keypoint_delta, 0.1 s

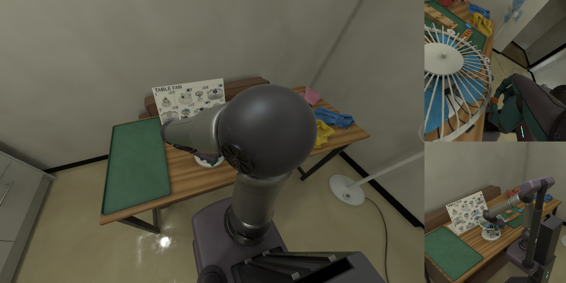R -8 544 322, 3 100 0, 100 -3 3, 3, tips 18 33 107, 19 58 109, 7 45 63, -10 43 56, -22 42 51. Base. Camera 707, 0 79 62, 100 0 0

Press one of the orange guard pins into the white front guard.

R500498500504500501495501500t502518489i503482488m500500500r500500500l500500499 B500500500
